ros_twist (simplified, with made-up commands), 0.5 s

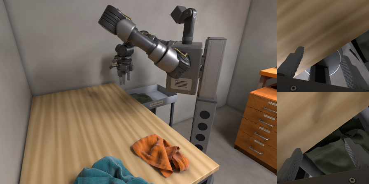R 583 -115 863, -1 -1 -100, 42 -91 0, 80. L 414 132 975, 5 -4 -100, 4 -100 4, 70. Base. Camera -19 1055 1320, 32 -86 -39, -94 -35 0

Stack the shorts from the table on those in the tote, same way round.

right_twist: {linear: {x: -0.017, y: 0.000, z: -0.006}, angular: {x: 0.01, y: -0.01, z: -0.48}}
right_gripper: {position: 0.072}
left_twist: {linear: {x: -0.020, y: -0.143, z: -0.071}, angular: {x: 0.01, y: -0.09, z: -0.22}}
left_gripper: {position: 0.066}
cmd_vel: {linear: {x: 0.000, y: 0.000}, angular: {z: 0.000}}
